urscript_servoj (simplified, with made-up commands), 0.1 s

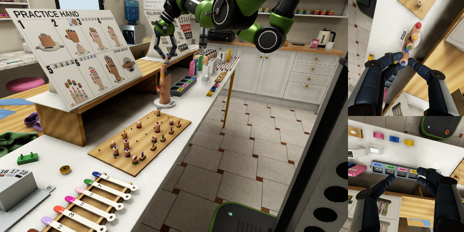R joints 13 7 117 -34 -99 -134, 482 -374 272, -1 0 -100, -31 95 0, 45, tips 0 -31 146, 12 31 147, -12 31 147. L joints -40 37 65 -31 -86 -119, 585 -148 238, -9 -2 -100, 92 39 -9, 5, tips 0 10 144, 12 -14 146, -12 -9 145. Torso joints 814. Base. Camera 171 727 433, 34 -82 -46, -92 -40 4
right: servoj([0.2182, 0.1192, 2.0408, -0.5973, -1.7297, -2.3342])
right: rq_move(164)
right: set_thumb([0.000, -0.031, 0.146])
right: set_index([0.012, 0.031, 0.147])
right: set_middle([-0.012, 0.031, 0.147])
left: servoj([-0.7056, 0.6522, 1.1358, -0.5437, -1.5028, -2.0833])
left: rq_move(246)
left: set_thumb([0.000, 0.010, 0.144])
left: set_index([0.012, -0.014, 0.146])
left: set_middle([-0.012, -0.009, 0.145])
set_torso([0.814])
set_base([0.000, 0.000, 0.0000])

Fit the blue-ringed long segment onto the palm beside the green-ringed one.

right: servoj([0.2194, 0.1194, 2.0403, -0.5962, -1.7290, -2.3346])
right: set_index([0.012, 0.030, 0.147])
right: set_middle([-0.012, 0.030, 0.147])
left: servoj([-0.7058, 0.6456, 1.0831, -0.5459, -1.4483, -2.0493])
left: rq_move(255)
left: set_thumb([0.000, 0.001, 0.141])
left: set_index([0.012, -0.001, 0.141])
left: set_middle([-0.012, -0.005, 0.144])
